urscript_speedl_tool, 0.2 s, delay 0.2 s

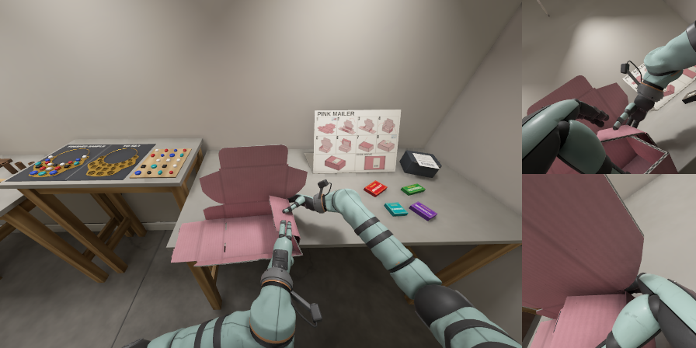R 72 466 405, -95 18 -27, -14 50 85, 81, tips 12 -7 103, 17 89 104, 3 89 105. L 73 444 255, 23 71 66, -1 68 -73, 81, tips 13 11 103, 18 -89 104, 4 -89 106. Base. Camera 544, 0 62 78, 100 0 0

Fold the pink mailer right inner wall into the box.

speedl(in_tool([0.000, 0.002, 0.001, 0.00, 0.00, 0.00]), a=5) # right
rq_move(1) # right
set_thumb([0.005, 0.000, 0.000]) # right
set_index([0.000, 0.000, 0.000]) # right
set_middle([0.000, 0.000, 0.000]) # right
speedl(in_tool([-0.045, -0.062, 0.053, -0.17, 0.03, -0.09]), a=5) # left
rq_move(1) # left
set_thumb([0.000, 0.000, 0.000]) # left
set_index([0.000, 0.000, 0.000]) # left
set_middle([0.000, 0.000, 0.000]) # left
set_base([0.000, 0.000, 0.00])
